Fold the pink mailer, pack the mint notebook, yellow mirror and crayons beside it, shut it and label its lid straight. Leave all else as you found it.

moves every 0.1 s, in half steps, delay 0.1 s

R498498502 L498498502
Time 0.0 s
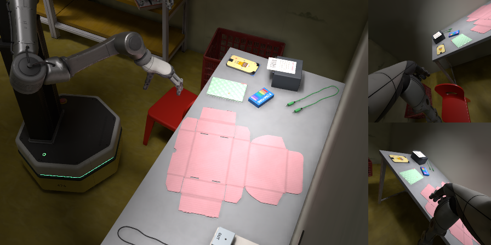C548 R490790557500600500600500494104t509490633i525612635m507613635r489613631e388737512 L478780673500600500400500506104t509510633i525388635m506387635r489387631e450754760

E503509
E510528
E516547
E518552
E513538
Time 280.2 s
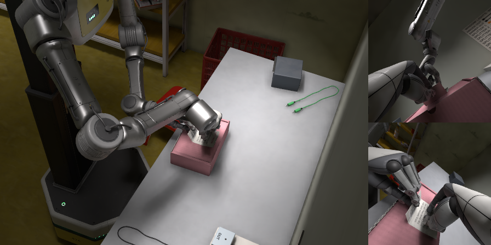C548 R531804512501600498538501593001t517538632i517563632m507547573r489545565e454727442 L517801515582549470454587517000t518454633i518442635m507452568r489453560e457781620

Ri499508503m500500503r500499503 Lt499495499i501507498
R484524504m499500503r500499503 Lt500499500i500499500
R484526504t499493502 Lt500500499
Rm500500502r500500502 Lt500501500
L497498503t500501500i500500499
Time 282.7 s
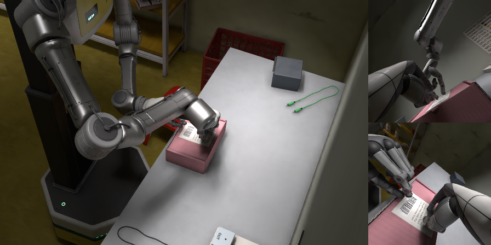C548 R529804513500600499538501593005t516535632i518566633m507547578r489544570e454727442 L508799519582548470455588517000t517460633i517435635m507453580r489457571e451782625

hold
hold
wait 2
L504500499
hold
hold
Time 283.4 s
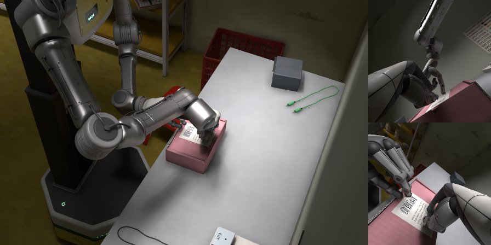C548 R529804513500600499538501593005t516535632i518566633m507547578r489544570e454727442 L508799519582548470455588517004t516464634i517435635m507453580r489457571e451782624

hold
L481500513501502504500
L464502524503504509500
L458506526504506511500
L466510523504506511500
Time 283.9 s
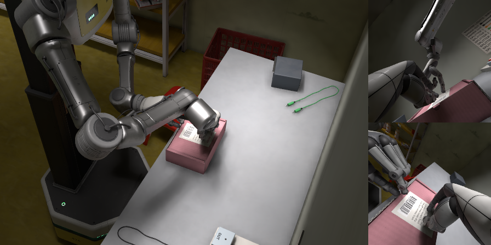C548 R529804513500600499538501593005t516535632i518566633m507547578r489544570e454727442 L503799522579553469451585519004t516464634i517435635m507453580r489457571e447782630

L480520516503502509500
L492530507503502509500
L500538500503500509500
L506538498503500508500
L510530498502500506500
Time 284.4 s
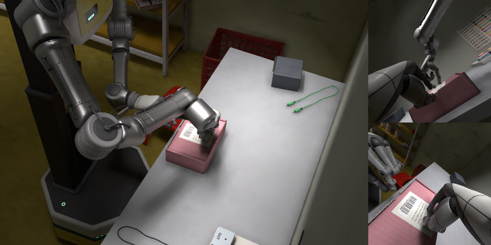C548 R529804513500600499538501593005t516535632i518566633m507547578r489544570e454727442 L499807524574560469445580523004t516464634i517435635m507453580r489457571e444782631

L510520498
L509516497
L508512497
L506508498
Li500501500
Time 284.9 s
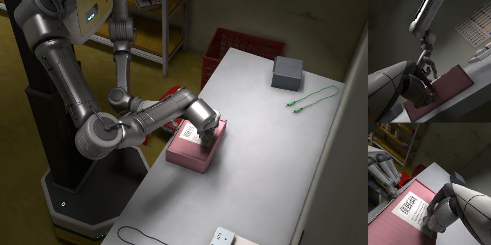C548 R529804513500600498537502593005t516535632i518566633m507547578r489544570e454727442 L501811523573561469444579523005t516464634i517433635m507453580r489457571e446782630

Li500502500
R497524497
R495524498 Li500503500
R484520502
R473514508 Li500503500
R462514512499502503500 L504506501i500503500
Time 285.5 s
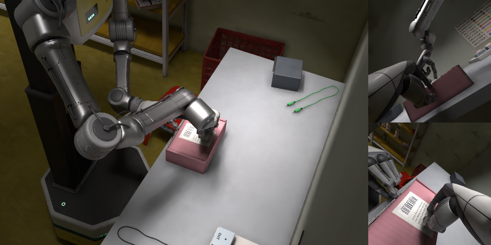C548 R527804513500600498538502593008t516533633i517567633m507547578r489544570e453728442 L501811523573561469444579523005t516465634i517434636m507453580r489457571e446782630

R460512512
R460512512501502504500
R462510512501502504500 Li500503499
R462510512
R464510513499502503500
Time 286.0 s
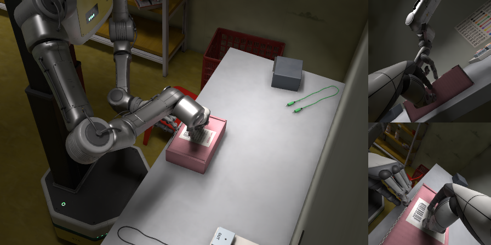C548 R519804516499600499539502592013t515529634i517570634m507547578r489544570e447730440 L501811523573561469444579523005t516465634i517434636m506453580r489457571e446782630

R464510513 Li500504499
R466510512
R475510507
hold
hold
